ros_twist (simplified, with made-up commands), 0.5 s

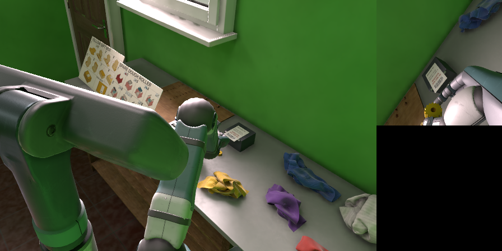R 527 -531 1075, 95 -30 -13, -31 -75 -58, 12, tips 16 27 124, 15 65 125, 6 44 67. Base. Camera -289 180 1890, 66 -46 -59, -56 -83 2

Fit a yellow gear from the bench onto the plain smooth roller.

twist: {linear: {x: 0.047, y: 0.140, z: -0.159}, angular: {x: 0.63, y: -0.97, z: -0.23}}
gripper: {position: 0.000}
thumb: {thumb_x: 0.000, thumb_y: 0.000, thumb_z: 0.000}
index: {index_x: -0.001, index_y: 0.002, index_z: 0.001}
middle: {middle_x: 0.000, middle_y: 0.002, middle_z: -0.004}
cmd_vel: {linear: {x: 0.000, y: 0.000}, angular: {z: 0.000}}
